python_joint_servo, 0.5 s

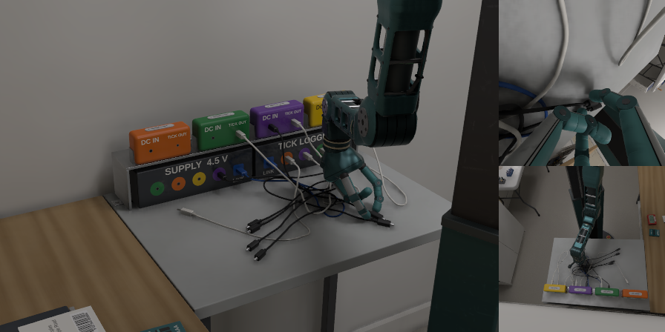R joints 40 2 82 1 -82 143, 225 -190 830, -62 2 -79, -79 4 62, 32, tips 0 30 107, 19 11 152, -19 11 152. Torso joints 826. Base. Camera -411 1004 1563, 57 -70 -43, -77 -63 0
arm.servo_j([0.693, 0.031, 1.424, 0.017, -1.425, 2.490])
arm.gripper.move(0.032)
arm.move_thumb(0.000, 0.030, 0.107)
arm.move_index(0.019, 0.011, 0.152)
arm.move_middle(-0.019, 0.011, 0.152)
torso.move(0.826)
base.move(0.000, 0.000, 0.000)

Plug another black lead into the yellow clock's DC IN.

arm.servo_j([0.714, 0.008, 1.450, 0.017, -1.429, 2.475])
arm.gripper.move(0.033)
arm.move_thumb(0.000, 0.030, 0.106)
arm.move_index(0.020, 0.011, 0.153)
